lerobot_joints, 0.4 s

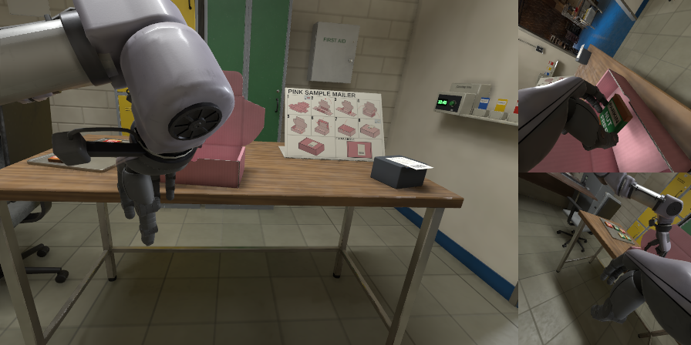R joints 16 2 92 48 -109 -84, 445 -156 902, -2 11 -99, -17 98 11, 50, tips 15 15 124, 23 79 126, 5 79 126, -14 80 121, -35 80 109. L joints 16 -7 87 -6 -63 -32, 589 242 916, 14 31 -94, -90 43 1, 50, tips 15 -15 124, 24 -82 126, 5 -78 126, -12 -42 58, -28 -39 52. Torso joints 561. Base. Camera 440 -514 1097, 43 84 -33, 90 -43 6
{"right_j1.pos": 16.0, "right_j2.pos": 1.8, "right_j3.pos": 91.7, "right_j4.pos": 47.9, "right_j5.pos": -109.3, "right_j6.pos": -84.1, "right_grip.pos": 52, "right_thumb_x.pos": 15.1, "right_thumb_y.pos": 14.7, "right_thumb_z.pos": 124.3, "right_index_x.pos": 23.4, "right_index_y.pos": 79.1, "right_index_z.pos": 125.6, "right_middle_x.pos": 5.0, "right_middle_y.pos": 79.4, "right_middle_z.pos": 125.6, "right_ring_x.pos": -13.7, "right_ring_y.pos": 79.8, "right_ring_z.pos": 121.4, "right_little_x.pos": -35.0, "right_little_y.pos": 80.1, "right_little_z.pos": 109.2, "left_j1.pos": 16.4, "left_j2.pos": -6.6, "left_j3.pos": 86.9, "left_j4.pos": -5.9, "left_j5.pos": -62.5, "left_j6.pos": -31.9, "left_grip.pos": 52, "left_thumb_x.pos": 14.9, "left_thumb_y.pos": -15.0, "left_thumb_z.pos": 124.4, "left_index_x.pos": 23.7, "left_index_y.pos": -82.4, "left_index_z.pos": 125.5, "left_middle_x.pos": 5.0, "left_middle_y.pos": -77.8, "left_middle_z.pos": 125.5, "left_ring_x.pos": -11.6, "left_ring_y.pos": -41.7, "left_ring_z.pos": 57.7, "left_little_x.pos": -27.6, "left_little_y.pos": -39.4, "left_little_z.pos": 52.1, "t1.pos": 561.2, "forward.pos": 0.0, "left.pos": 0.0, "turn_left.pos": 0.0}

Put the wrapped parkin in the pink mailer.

{"right_j1.pos": 15.9, "right_j2.pos": 1.8, "right_j3.pos": 91.7, "right_j4.pos": 48.0, "right_j5.pos": -109.3, "right_j6.pos": -84.1, "right_grip.pos": 52, "right_thumb_x.pos": 15.2, "right_thumb_y.pos": 14.6, "right_thumb_z.pos": 124.3, "right_index_x.pos": 23.7, "right_index_y.pos": 79.7, "right_index_z.pos": 125.6, "right_middle_x.pos": 5.0, "right_middle_y.pos": 80.0, "right_middle_z.pos": 125.5, "right_ring_x.pos": -14.0, "right_ring_y.pos": 80.0, "right_ring_z.pos": 121.4, "right_little_x.pos": -34.9, "right_little_y.pos": 80.2, "right_little_z.pos": 109.2, "left_j1.pos": 27.7, "left_j2.pos": -6.4, "left_j3.pos": 62.2, "left_j4.pos": -5.0, "left_j5.pos": -48.7, "left_j6.pos": -31.8, "left_grip.pos": 37, "left_thumb_x.pos": 14.9, "left_thumb_y.pos": -22.8, "left_thumb_z.pos": 124.2, "left_index_x.pos": 23.7, "left_index_y.pos": -78.7, "left_index_z.pos": 125.4, "left_middle_x.pos": 5.0, "left_middle_y.pos": -73.8, "left_middle_z.pos": 124.6, "left_ring_x.pos": -11.4, "left_ring_y.pos": -40.9, "left_ring_z.pos": 58.2, "left_little_x.pos": -27.3, "left_little_y.pos": -39.5, "left_little_z.pos": 52.1, "t1.pos": 561.1, "forward.pos": 0.0, "left.pos": 0.0, "turn_left.pos": 0.0}
